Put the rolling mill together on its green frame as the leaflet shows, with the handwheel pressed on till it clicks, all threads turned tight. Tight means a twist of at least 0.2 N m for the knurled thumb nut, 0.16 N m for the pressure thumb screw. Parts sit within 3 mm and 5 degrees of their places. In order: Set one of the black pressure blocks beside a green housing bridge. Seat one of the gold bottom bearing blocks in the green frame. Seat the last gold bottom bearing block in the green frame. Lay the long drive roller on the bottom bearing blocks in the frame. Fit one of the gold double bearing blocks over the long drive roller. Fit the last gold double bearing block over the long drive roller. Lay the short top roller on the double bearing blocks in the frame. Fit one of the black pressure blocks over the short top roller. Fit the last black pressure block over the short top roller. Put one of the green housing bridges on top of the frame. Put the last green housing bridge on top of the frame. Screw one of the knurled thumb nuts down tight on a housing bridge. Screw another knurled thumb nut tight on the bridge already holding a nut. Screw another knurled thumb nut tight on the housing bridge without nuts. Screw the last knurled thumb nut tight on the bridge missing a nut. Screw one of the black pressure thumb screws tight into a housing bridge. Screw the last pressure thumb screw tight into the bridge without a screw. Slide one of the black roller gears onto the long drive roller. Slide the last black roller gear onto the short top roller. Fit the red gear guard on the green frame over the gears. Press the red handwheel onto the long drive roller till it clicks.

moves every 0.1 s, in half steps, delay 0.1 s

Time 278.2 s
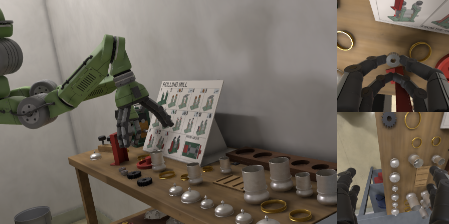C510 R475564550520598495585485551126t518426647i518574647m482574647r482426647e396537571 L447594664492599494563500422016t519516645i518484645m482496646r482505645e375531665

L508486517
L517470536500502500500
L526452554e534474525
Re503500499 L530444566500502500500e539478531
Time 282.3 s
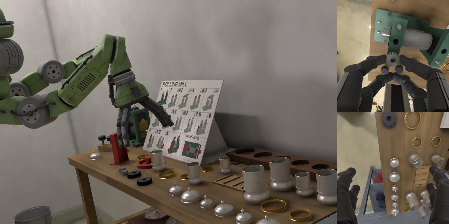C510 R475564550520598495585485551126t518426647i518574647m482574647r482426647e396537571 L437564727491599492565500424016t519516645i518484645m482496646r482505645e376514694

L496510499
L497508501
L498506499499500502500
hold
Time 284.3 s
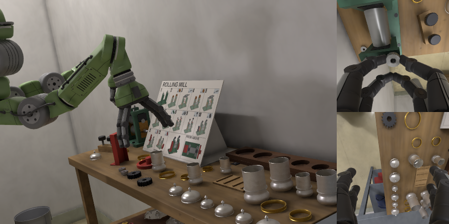C510 R475564550520598494585486551126t518426647i518574647m482574647r482426647e396537571 L439566734497599510404500473016t519516645i518484645m482496646r482505645e375526692

L512500496500612500500i501546468
L510498492500612500500
L510500490500612500500
L506500487500612500500
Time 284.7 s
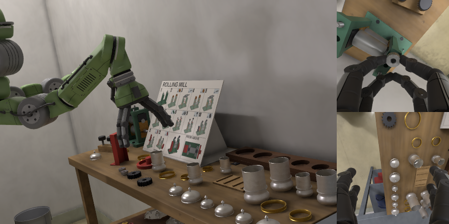C510 R475564550520598495585485551126t518426647i518574647m482574647r482426647e396538571 L442566733506599509416500554016t519516645i518484645m482496646r482505645e376532692

L505498486500612500500t499468481i501546468e503502507
L501500484500612500500i501546468e499492504
L498500484500612500500i501546468
L496500485500612500500i501545468
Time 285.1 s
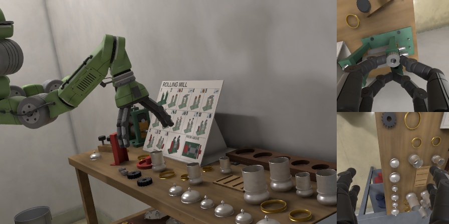C510 R475564550520598495585485551126t518426647i518574647m482574647r482426647e396537571 L444566730510599502483500599016t518516645i518484645m482496646r482505645e376533693

L493498486500612500500i501546468
L490500486500612500500
L487500487500612500500
L485498490500612500500
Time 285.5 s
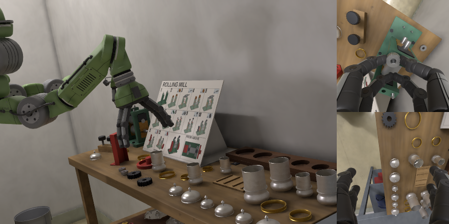C510 R475564550520598495585485551126t518426647i518574647m482574647r482426647e396537571 L443566727508599494562500578016t518516645i518484645m482496646r482505645e376533694

L484500492500608500500t500475487i501537478m500537473r500466475
L485500494500590500500t500491497i500514495m500514493r500487494
L488498497500566500500t500501500i500500501m500500501r500500501
L492498497498538499500t500501500i500499500m500499500r500501500
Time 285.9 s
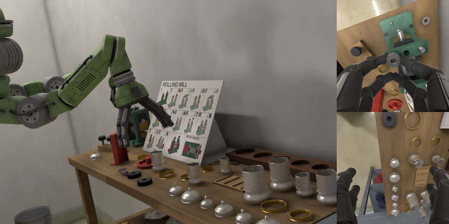C510 R475564550520598495585485551126t518426647i518574647m482574647r482426647e396537571 L440566725501600490599500513017t518517645i518484646m482496646r482506646e376529694

Lt500501499i500499499m500499499r500501499e495460497
L497498501t500501500i500499500m500499499r500501499
L499496502500494500500t500505500i500495500m500494499r500506499
L502494501500474500500t500509501i500491500m500486500r500514500
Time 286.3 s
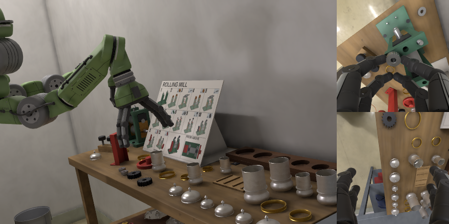C510 R475564550520598495585485551126t518426647i518574647m482574647r482426647e396537571 L440566725500599489600500496022t518520645i518482646m482494646r482508646e376528694

L504494501500450500500i500492500m500484500r500514501
L506496502500420500500t500503501i500497501
L509496504500398500500t500499500i500501500m500493500
L509500508500390500500t500496500i500502500r500502500
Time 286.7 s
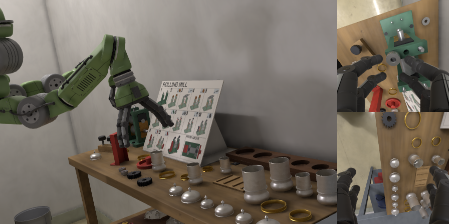C510 R475564550520598495585485551126t518426647i518574647m482574647r482426647e396537571 L441565725503599490595500532038t518528646i518474646m482479646r482522646e376527694

L509498511500390500500
L507498512500390500500r500501500
L504500512500388500500
L500500514500388500500
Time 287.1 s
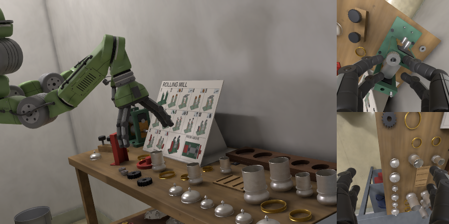C510 R475564550520598495585485551126t518426647i518574647m482574647r482426647e396537571 L444565728509599495541500591033t518524646i518476646m482476646r482524646e374526693

L497498515502390501500
L493498514502388501500
L491498513501388498500
L487498513501388498500
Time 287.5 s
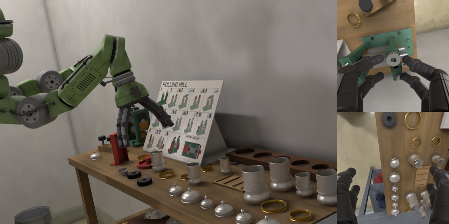C510 R475564550520598495585485551126t518426647i518574647m482574647r482426647e396537571 L444565731509600504459500591032t518524646i518476646m482476646r482524646e373523691

L484498509500388500500e504486498
L484498506500390500500e507494500
Re502502501 L483498503500388500500e507492500
L483498500500388500500e511496502
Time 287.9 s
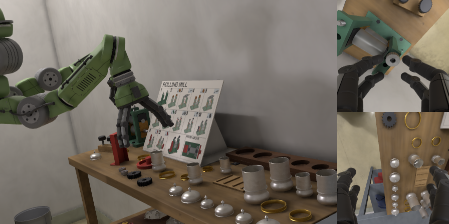C510 R475564550520598495585485551126t518426647i518574647m482574647r482426647e396537571 L441565733503599510405500531032t518524646i518476646m482476646r482524646e373520691

L482498498500388500500e509496504
Re502502501 L483500496500388500500e508492503
L486498493500388500500e508490506
L485500490500388500500e510496507
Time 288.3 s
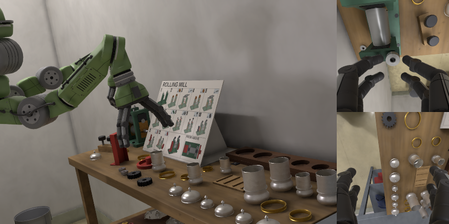C510 R475564550520598495585485551126t518426647i518574647m482574647r482426647e396537571 L438565733495600509413500451032t518524646i518476646m482476646r482524646e374519691

L489498488500388500500e508496506
Re502502501 L493498486500388500500e507492505
Re503504499 L494500484500388500500e504490505
L496500485500388500500e504496505
